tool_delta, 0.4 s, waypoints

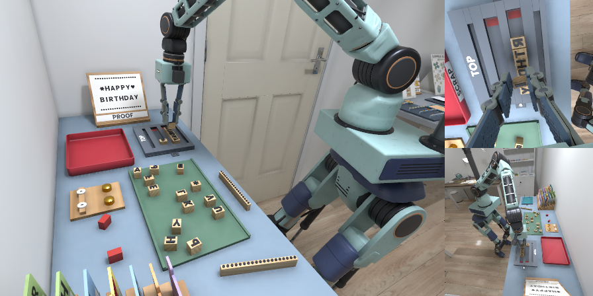R -143 340 795, -5 100 -5, 83 7 55, 23. Base. Camera 427, 4 48 87, 100 -9 0

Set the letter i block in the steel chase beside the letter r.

R574510512503502510490 B500500500
